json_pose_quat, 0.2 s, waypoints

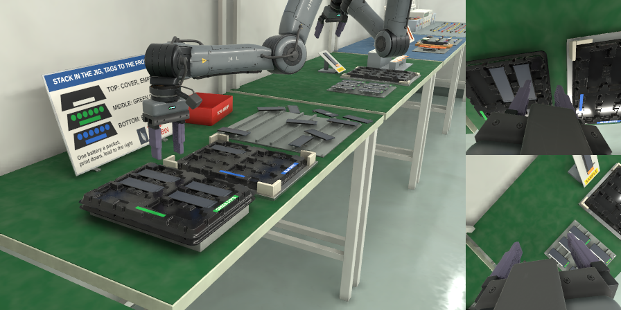R 427 -458 228, 41 -23 -88, -46 -89 2, 94. L 146 726 89, 0 1 -100, -15 -99 -1, 50. Base. Camera -656 1433 481, 61 -71 -36, -76 -65 1
{"right": {"position": [0.427, -0.458, 0.228], "rotation": [0.067, 0.942, -0.229, 0.235], "gripper": 0.094}, "left": {"position": [0.146, 0.726, 0.089], "rotation": [0.003, -0.997, 0.076, 0.002], "gripper": 0.050}, "base": [0.000, 0.000, 0.000]}

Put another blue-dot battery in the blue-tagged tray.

{"right": {"position": [0.428, -0.459, 0.228]}, "left": {"position": [0.161, 0.675, 0.090], "rotation": [0.000, -0.988, 0.154, -0.001]}}
